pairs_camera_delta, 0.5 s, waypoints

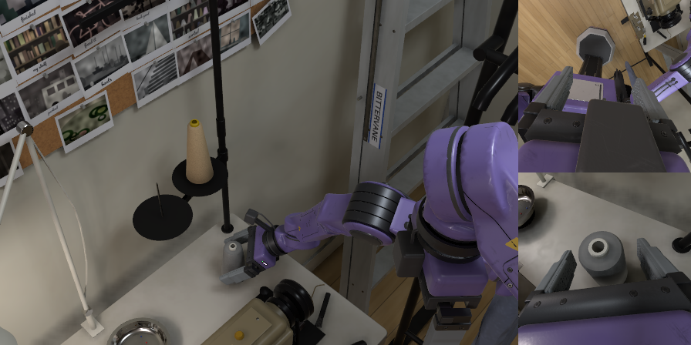R -70 206 1441, -79 38 48, 7 -73 68, 94. L 178 144 658, 0 69 73, -2 -73 69, 94. Camera 1248, 0 -69 -73

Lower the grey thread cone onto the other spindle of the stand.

R: position x=+1 y=+0 z=-1 rotation rx=+0.0 ry=+0.0 rz=+0.0 grip=-51 | L: position x=+1 y=+0 z=+0
